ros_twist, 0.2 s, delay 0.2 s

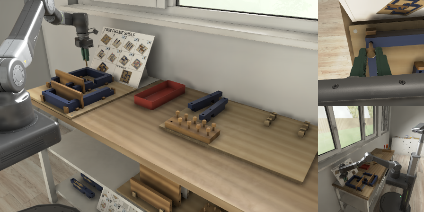R 683 393 112, 0 0 -100, 2 -100 0, 15. Base. Camera -293 -989 609, 69 58 -44, 64 -77 0

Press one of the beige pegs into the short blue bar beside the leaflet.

twist: {linear: {x: 0.000, y: 0.000, z: -0.057}, angular: {x: 0.00, y: 0.00, z: 0.00}}
gripper: {position: 0.000}
cmd_vel: {linear: {x: 0.000, y: 0.000}, angular: {z: 0.00}}
